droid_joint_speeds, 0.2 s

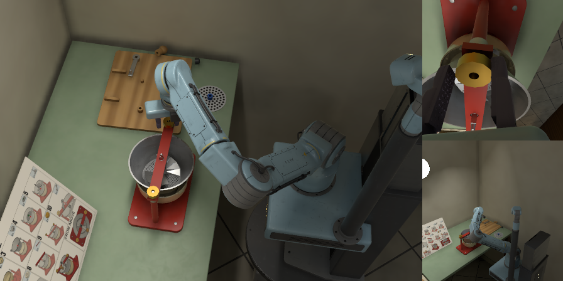R joints -59 62 -108 104 15 122 156, 491 47 193, 0 0 -100, -95 -33 0, 39. Torso joints 401. Base. Camera 324 932 1473, 4 -55 -84, -99 -13 4

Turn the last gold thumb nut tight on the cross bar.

[0.00, -0.05, 0.04, 0.05, 0.03, -0.12, -0.80, 0.40, 0.003, 0.000, 0.000, 0.00]
